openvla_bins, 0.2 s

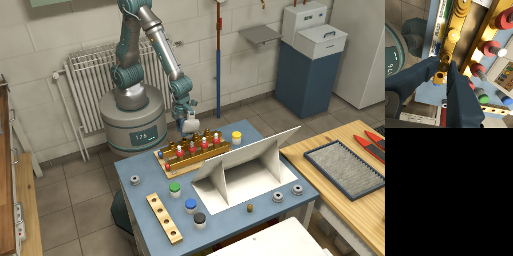R -39 24 1555, 4 78 62, 44 55 -71, 21. Base. Camera 1973, -5 -78 -63

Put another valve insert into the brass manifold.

130 129 131 128 127 127 35 128 128 128
